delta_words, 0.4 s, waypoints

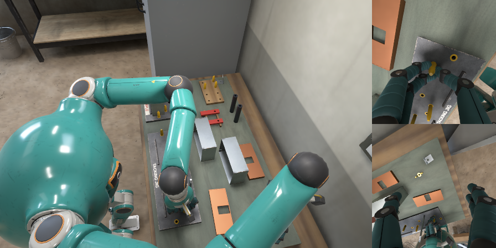R 241 657 218, 0 100 0, -17 0 -99, 126, tips 0 -75 146, 12 74 147, -12 74 147. L -1 808 274, 11 99 4, -89 12 -44, 0, tips 0 8 145, 12 -13 146, -12 -2 144. Base. Camera 854, 1 79 61, 100 -1 0

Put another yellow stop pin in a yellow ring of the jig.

R right 0 L down 3t500491496i500513495m500501499 B500500500
